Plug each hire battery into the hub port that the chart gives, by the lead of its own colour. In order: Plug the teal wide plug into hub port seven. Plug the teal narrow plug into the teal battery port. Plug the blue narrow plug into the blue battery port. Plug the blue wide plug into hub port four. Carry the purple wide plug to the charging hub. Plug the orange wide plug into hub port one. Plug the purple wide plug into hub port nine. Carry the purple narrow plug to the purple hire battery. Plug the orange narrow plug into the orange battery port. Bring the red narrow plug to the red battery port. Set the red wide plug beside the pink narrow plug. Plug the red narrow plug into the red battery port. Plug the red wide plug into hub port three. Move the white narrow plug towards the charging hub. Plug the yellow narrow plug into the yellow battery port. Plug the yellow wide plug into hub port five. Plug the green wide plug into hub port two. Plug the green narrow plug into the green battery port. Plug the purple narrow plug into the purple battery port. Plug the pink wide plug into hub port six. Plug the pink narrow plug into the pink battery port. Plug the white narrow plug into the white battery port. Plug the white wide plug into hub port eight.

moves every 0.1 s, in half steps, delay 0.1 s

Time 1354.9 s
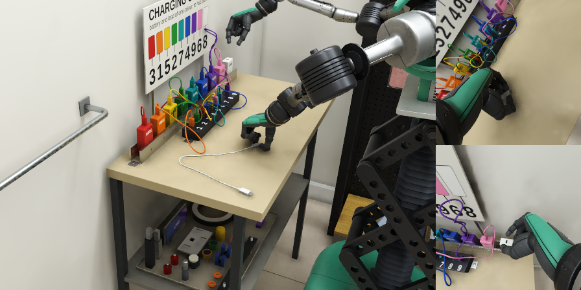C530 R522650689472582450417505555012t515527625i515566626m507543574r490540566l478539560e635623672 L536690572489599499559506420005t517468606i518440608m506457574r490459566l479461560e557597481

Lt500502500i500501500
Lt500499499i500502499m500500499r500500499l500500499
Lt501497498i501503498m500500497r500500497l500500497
Ll501500497
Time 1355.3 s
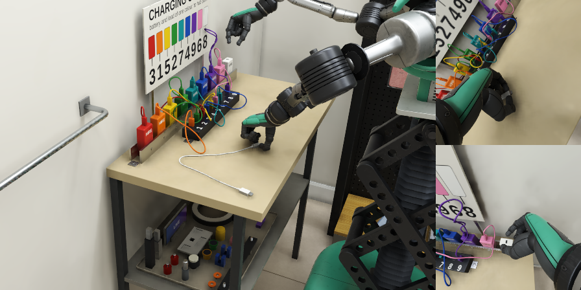C530 R522650689472582450417505555012t515527625i515566626m507543574r490540566l478539560e635623672 L536690572489599499559506420003t517468606i518442607m506457574r490459566l479461559e557597481

L499498498t501496499i501504499m500500497r500500497
L500490500t500497499m500500497r500500497l501499497
L500484500i501505498m500500497
L500480500t500496499m500500497r500500497l500500498
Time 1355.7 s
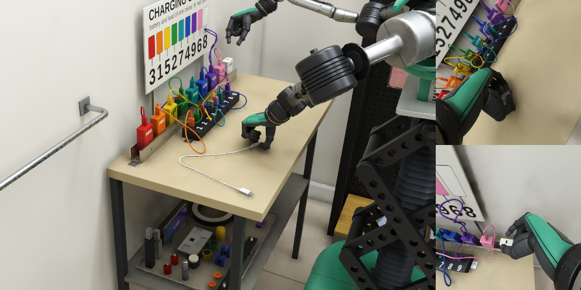C530 R522650689472582450417505555012t515527625i515566626m507543574r490540566l478539560e635623672 L536689572489599499559506420002t518466606i519442608m507457570r490460562l479461556e557596481

L500480500m500500497r500500497l500500498
L500480500
L500484500t500496498m500500497r499499497l500499498
hold
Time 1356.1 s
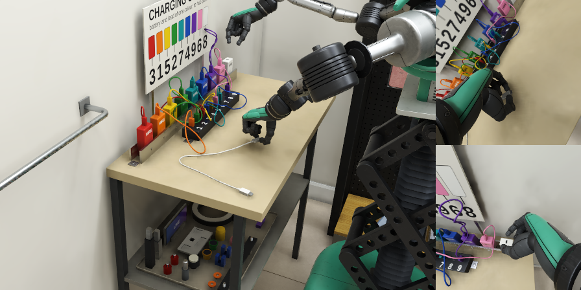C530 R522650689472582450417505555012t515527625i515566626m507543574r490540566l478539560e635623672 L536685572489599499559506420002t518466606i519442608m507457567r491460559l479460553e558594480

hold
Lm500499498r500499499l500499499
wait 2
R509496496500494500500 L500490500i500506497r500499499e498490501
R518492490498490501500 L500480500m500499500e497482499
